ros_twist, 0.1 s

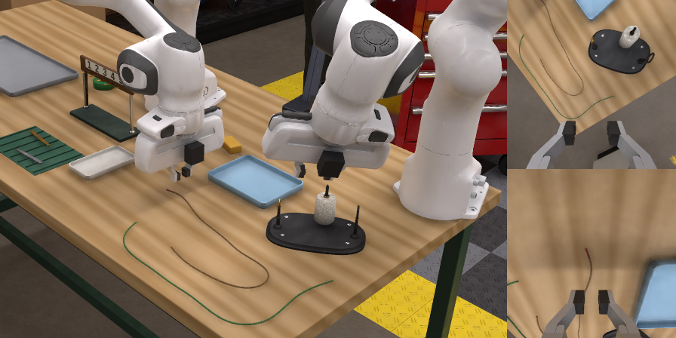R 384 -58 56, 0 0 -100, -98 20 0, 16. L 453 287 218, -12 -33 -94, -71 69 -15, 36. Camera 1438 836 849, -72 -49 -49, -58 81 5

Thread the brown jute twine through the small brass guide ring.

right_twist: {linear: {x: -0.001, y: -0.006, z: -0.095}, angular: {x: 0.00, y: 0.00, z: 0.15}}
right_gripper: {position: 0.016}
left_twist: {linear: {x: 0.000, y: 0.000, z: 0.000}, angular: {x: 0.00, y: 0.00, z: 0.00}}
left_gripper: {position: 0.036}
